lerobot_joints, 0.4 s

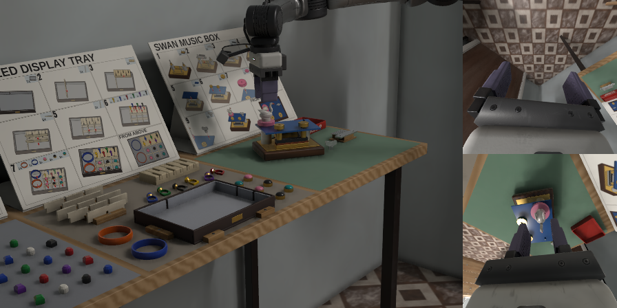R joints 49 82 -51 73 85 -87 57, 426 -690 145, 0 1 -100, -92 -38 0, 38. L joints 88 10 -82 91 88 -97 81, 497 -47 231, 0 0 -100, 0 -100 0, 94. Torso joints 367. Base. Camera 1998 -544 479, -95 -14 -29, -14 99 -3
{"right_j1.pos": 49.0, "right_j2.pos": 81.6, "right_j3.pos": -50.8, "right_j4.pos": 73.0, "right_j5.pos": 85.5, "right_j6.pos": -87.0, "right_j7.pos": 57.2, "right_grip.pos": 40, "left_j1.pos": 87.8, "left_j2.pos": 9.6, "left_j3.pos": -82.5, "left_j4.pos": 90.7, "left_j5.pos": 87.9, "left_j6.pos": -97.2, "left_j7.pos": 80.8, "left_grip.pos": 100, "t1.pos": 367.1, "forward.pos": 0.0, "left.pos": 0.0, "turn_left.pos": 0.0}

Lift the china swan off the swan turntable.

{"right_j1.pos": 48.1, "right_j2.pos": 81.6, "right_j3.pos": -50.7, "right_j4.pos": 73.0, "right_j5.pos": 85.5, "right_j6.pos": -86.1, "right_j7.pos": 58.4, "right_grip.pos": 40, "left_j1.pos": 87.8, "left_j2.pos": 9.6, "left_j3.pos": -82.5, "left_j4.pos": 90.7, "left_j5.pos": 87.9, "left_j6.pos": -97.2, "left_j7.pos": 80.8, "left_grip.pos": 100, "t1.pos": 367.8, "forward.pos": 0.0, "left.pos": 0.0, "turn_left.pos": 0.0}
